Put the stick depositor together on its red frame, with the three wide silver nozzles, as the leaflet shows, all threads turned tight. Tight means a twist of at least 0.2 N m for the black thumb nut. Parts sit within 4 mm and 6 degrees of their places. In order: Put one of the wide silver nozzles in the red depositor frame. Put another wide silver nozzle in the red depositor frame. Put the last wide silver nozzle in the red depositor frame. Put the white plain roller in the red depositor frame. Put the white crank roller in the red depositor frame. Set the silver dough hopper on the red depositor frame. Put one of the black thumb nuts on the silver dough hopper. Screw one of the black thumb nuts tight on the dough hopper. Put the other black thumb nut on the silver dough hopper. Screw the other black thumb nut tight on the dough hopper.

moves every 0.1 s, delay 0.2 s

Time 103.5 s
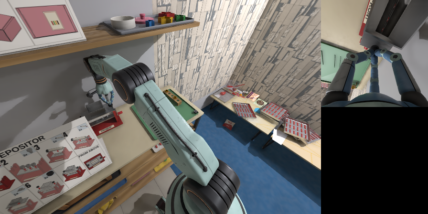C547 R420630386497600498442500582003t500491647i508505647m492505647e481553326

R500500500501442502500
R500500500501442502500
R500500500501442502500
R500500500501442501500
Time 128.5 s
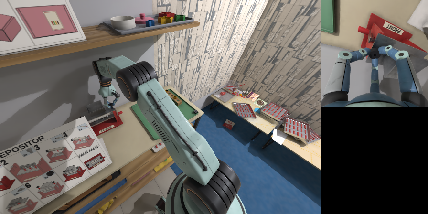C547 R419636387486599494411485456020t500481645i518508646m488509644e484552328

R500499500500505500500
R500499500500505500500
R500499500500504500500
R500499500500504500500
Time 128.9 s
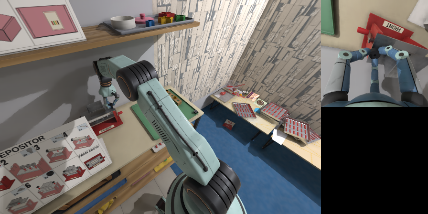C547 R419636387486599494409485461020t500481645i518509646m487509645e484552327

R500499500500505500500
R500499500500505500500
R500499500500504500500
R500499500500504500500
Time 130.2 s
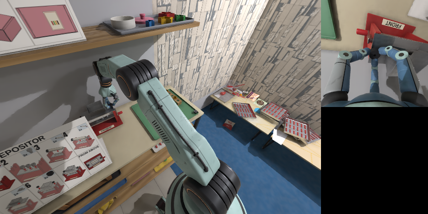C547 R419636387486599496406485471020t500481645i517509646m487508645e485551327

Rt500501500i499500500m501500500
Rt500498500i502501500m498501500
Rt500496500i503502500m496502500
Rt500497499i502502499
hold
Ri501501500m496502500
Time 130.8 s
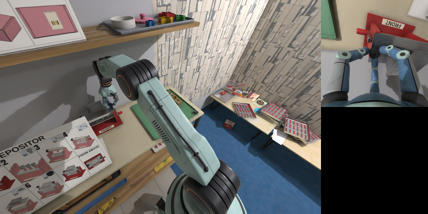C547 R419635387485599496405485471027t500478646i521510646m484510645e485551327

Rt500499501i501502501m496502501
R500500500500496500500t500498501i501502501m496502501
R500500500500489500500t500498501m497502501
R500500500500483500500i501501500
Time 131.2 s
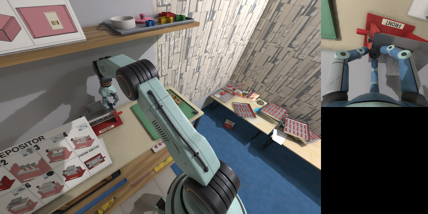C547 R419635387485599496406485471032t500476646i522512646m480512646e485551327

R499500500500479500500
R499501500499478500500
R499500500499479501500t500499500m499500500
R500500500500485501500
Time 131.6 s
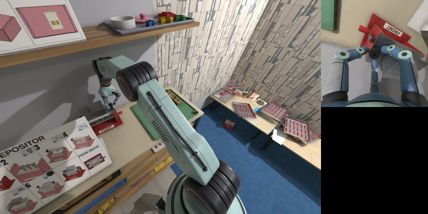C547 R419635387487599492417485447035t500474646i523513647m478513646e484553328

hold
hold
hold
hold
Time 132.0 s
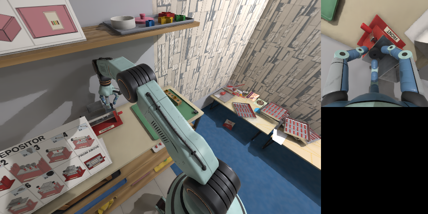C547 R419635386488599490427485433036t500474646i523513647m477513646e483555329

hold
R500501500
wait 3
R500499500500492500500t500511500i490494500m509494500
R500499500500485500500
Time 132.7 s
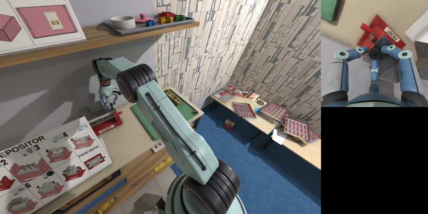C547 R419636386488599490427485433036t500474646i523513647m477513646e483555329

R500500500500489500500t500511500i489494500m510494500
Rt500503498i494496497m504498498
Rt500512493i482488488m514492491
Rt500521487i473482478m525486481
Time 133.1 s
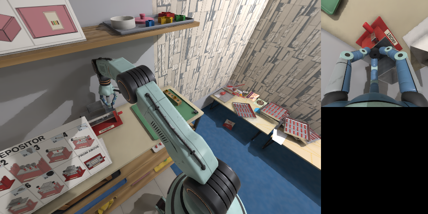C547 R419635386490599489438485423023t500481648i517511649m484509647e482557330

Rt500518490i478485484m520489486
R499500500500501500500i478486485m519490488
R499499500500507500500t500515492i479487486m517491489
R500499500500513500500t500517491i478486485m518490488
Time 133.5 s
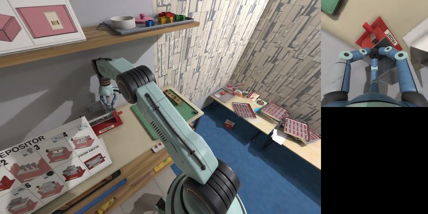C547 R419635386490599489437485424020t500481646i516510646m486508645e482557330

R500500500500515500500t500519490i474485482m520487486
R500499500500515500500t500522488i471485479m522485483
R500499500500513500500t500523487i469485478m523483482
R500500500500509500500m521483483
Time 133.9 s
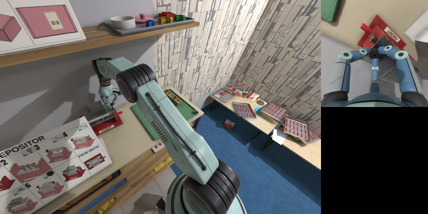C547 R419636386488599491425485436020t500481645i518508646m487510645e483555329

R500499500500507500500i468485477m520482483
R501499499500505500500
R501499499500505500500i468486478m519481484
R501499499500505500500
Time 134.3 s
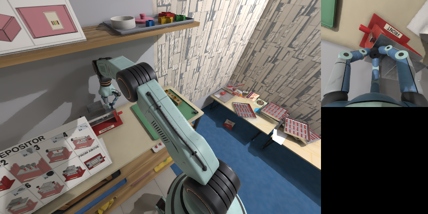C547 R419636387488599492417485446020t500481645i519508646m489510644e484554328

R501499499499504500500
R501499499499504500500i467486477m519480483
R501499499500505501500
R501499499500505501500
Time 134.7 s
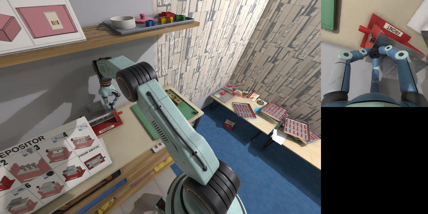C547 R419636387487599493414485451020t500481645i518508646m488510645e484553328

R501499499500505500500
R500499499500505500500t501522488m519481484
R500499499500505500500
R501500499500504500500
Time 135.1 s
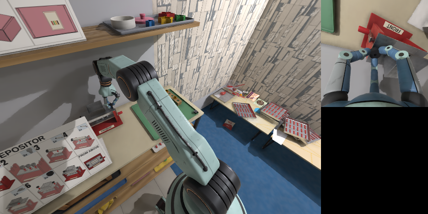C547 R419635387486599494411485456020t500482645i519509646m487507644e484552327

R501500499500504500500t501522487i467486477m520485485
R500499499499505500500
R500499499499505500500
R501500499500505500500
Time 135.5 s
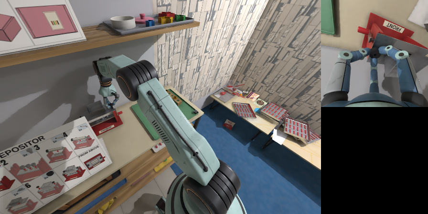C547 R419635387486599495409485461019t500482645i518509646m486506644e484552327

R500500498500505500500
R500499498500505500500t501521488m520486486
R500499498500505500500
R500499498500504500500
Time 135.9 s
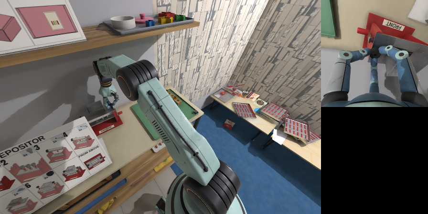C547 R419636387486599495407485467019t500482645i519509646m487506644e485551327

R500499499500503500500
Rt501521488i466486476
Rt501521488
Rt501521488
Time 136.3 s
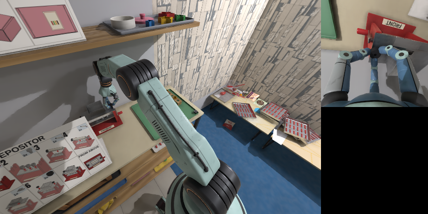C547 R419635387485599496406485471020t500482645i519509646m487507644e485551326

Rt501516492i473488484m515489490
Rt500506498i490496496m505496497
Rt500499500i501500500m499500500
R500500498t500497500i502502500m497501500
Rt500496499i503503500m496502500
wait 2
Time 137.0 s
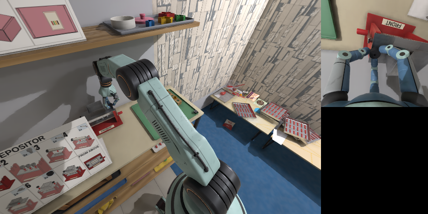C547 R419635387485599496405485471024t500479646i521509647m485508645e485550326

Rt500499501i501501500m497502501
R500500501500499500500t500498501i500502500m496503501
R500500501500493500500
R500500500499487500500t500498501m497502501
R500500500499485500500
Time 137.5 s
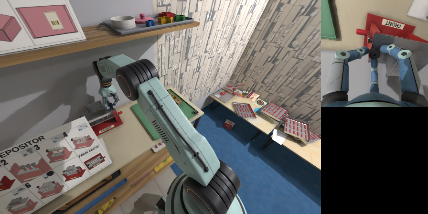C547 R419635386485599496405485471031t500476645i523511647m482510645e485550327

R500500500500485500500m498501501
R500500500500491500500
R499500500500497500500
hold
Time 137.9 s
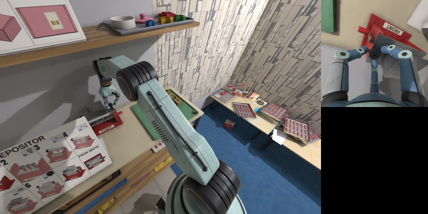C547 R419635386487599493412485455035t500474646i523513647m478512646e484553328

hold
R503490500t500499500i500501500
R509481501502501500500
R528486504504504500500
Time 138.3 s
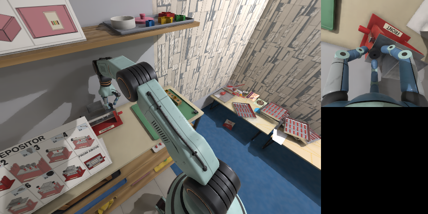C547 R419635386487599492415485450036t500474646i523513647m477513647e484553328

R547497506506507500500
R558504508508509500500
R562506508509509500500
R561507507508509499500
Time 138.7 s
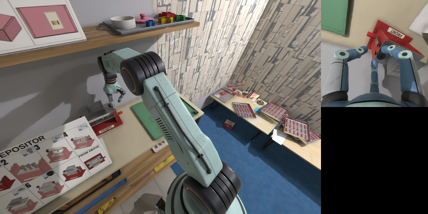C547 R431631388487599499412487454037t500473646i523514647m477513647e491542325

R562508508508509499500
R561508508508509500500
R562508508508509501500
R562508506508509500500
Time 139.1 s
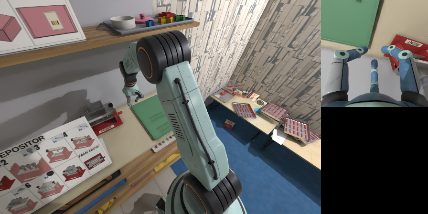C547 R454633392487598511407492464037t500473646i523514647m477513647e505529319

R562508504506509499500
R561509501504508499500
R560510499502508499500
R561510499501508498500
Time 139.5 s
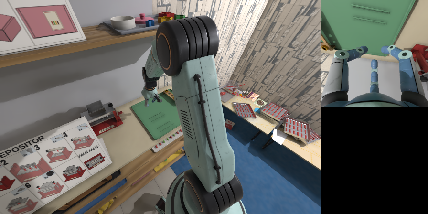C547 R486637396488596526403494477037t500473646i523514647m477513647e516523315

R562511500498508497500
R561512502495508497500
R561513504493508497500
R560514505491508497500
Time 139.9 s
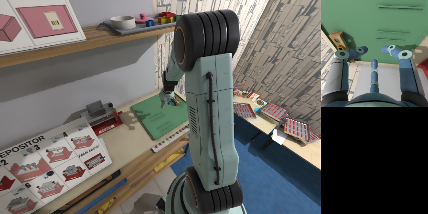C547 R509641395492596528401496487037t500473646i523514647m477513647e524521316

R560515506490508497500
R560515507490508497500
R559514507490508496500
R556513506490508496500
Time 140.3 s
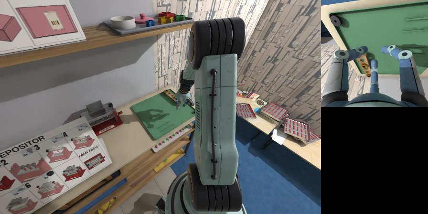C547 R540648397499599516400499501037t500473646i523514647m477513647e533526325

R550513506492507496500
R533514504495505497500
R516514502
R505509501499500498500
